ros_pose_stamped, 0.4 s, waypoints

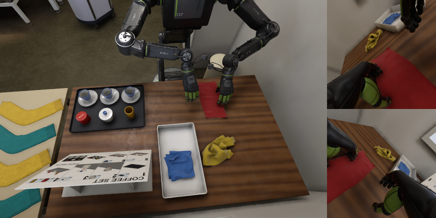R 499 -17 76, 0 0 -100, 97 24 0, 56, tips 15 12 125, 21 82 126, 4 82 125, -12 83 121, -28 85 109. L 501 165 17, 0 0 -100, -99 12 0, 69, tips 15 -4 124, 21 -89 126, 4 -89 125, -12 -89 122, -28 -91 109. Base. Camera 943 -223 802, -44 5 -90, 9 100 1
right_pose: {position: {x: 0.4987, y: -0.0175, z: 0.0760}, orientation: {x: 0.618, y: 0.787, z: 0.000, w: 0.000}}
right_gripper: {position: 0.0557}
right_thumb: {thumb_x: 0.0151, thumb_y: 0.0116, thumb_z: 0.1246}
right_index: {index_x: 0.0207, index_y: 0.0825, index_z: 0.1257}
right_middle: {middle_x: 0.0043, middle_y: 0.0822, middle_z: 0.1252}
right_ring: {ring_x: -0.0124, ring_y: 0.0831, ring_z: 0.1214}
right_little: {little_x: -0.0275, little_y: 0.0850, little_z: 0.1093}
left_pose: {position: {x: 0.5008, y: 0.1650, z: 0.0169}, orientation: {x: 0.664, y: -0.747, z: -0.001, w: 0.000}}
left_gripper: {position: 0.0694}
left_thumb: {thumb_x: 0.0149, thumb_y: -0.0044, thumb_z: 0.1243}
left_index: {index_x: 0.0213, index_y: -0.0888, index_z: 0.1255}
left_middle: {middle_x: 0.0038, middle_y: -0.0888, middle_z: 0.1253}
left_ring: {ring_x: -0.0124, ring_y: -0.0895, ring_z: 0.1219}
left_little: {little_x: -0.0277, little_y: -0.0908, little_z: 0.1087}
base: {forward: 0.0000, left: 0.0000, turn_left: 0.000}

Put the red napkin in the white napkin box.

right_pose: {position: {x: 0.4985, y: -0.0175, z: 0.0760}, orientation: {x: 0.617, y: 0.787, z: 0.000, w: 0.000}}
right_gripper: {position: 0.0555}
right_thumb: {thumb_x: 0.0152, thumb_y: 0.0112, thumb_z: 0.1246}
right_index: {index_x: 0.0207, index_y: 0.0825, index_z: 0.1256}
right_middle: {middle_x: 0.0042, middle_y: 0.0820, middle_z: 0.1251}
right_ring: {ring_x: -0.0125, ring_y: 0.0833, ring_z: 0.1214}
right_little: {little_x: -0.0275, little_y: 0.0859, little_z: 0.1093}
left_pose: {position: {x: 0.5010, y: 0.1648, z: 0.0110}, orientation: {x: 0.664, y: -0.748, z: -0.001, w: 0.000}}
left_gripper: {position: 0.0698}
left_thumb: {thumb_x: 0.0150, thumb_y: -0.0045, thumb_z: 0.1243}
left_index: {index_x: 0.0213, index_y: -0.0890, index_z: 0.1255}
left_middle: {middle_x: 0.0038, middle_y: -0.0892, middle_z: 0.1252}
left_ring: {ring_x: -0.0124, ring_y: -0.0897, ring_z: 0.1219}
left_little: {little_x: -0.0276, little_y: -0.0906, little_z: 0.1085}
base: {forward: 0.0001, left: -0.0002, turn_left: 0.000}
